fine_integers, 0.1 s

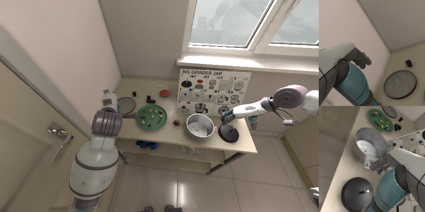R 439 -456 944, -5 -20 -98, 46 87 -20, 119, tips 21 -13 152, 33 128 154, 9 129 155. L 557 201 1008, 40 14 -91, -85 -30 -43, 119, tips 21 14 152, 30 -130 154, 6 -130 154. Base. Camera 142 -6 1511, 63 -5 -78, -7 -100 0
43887,-45608,94379,7419,30297,-3304,11900,2114,-1345,15194,3332,12761,15441,875,12891,15455,55679,20111,100768,-22549,15939,-3558,11900,2143,1356,15193,2992,-12966,15358,580,-13017,15447,0,0,0

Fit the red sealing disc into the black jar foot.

43931,-44909,94778,7687,30249,-3307,11523,2114,-945,15294,3332,12461,15441,875,12391,15455,55683,20108,100765,-22549,15939,-3557,11900,2136,1347,15195,2996,-12956,15361,581,-13006,15449,6,-23,-2
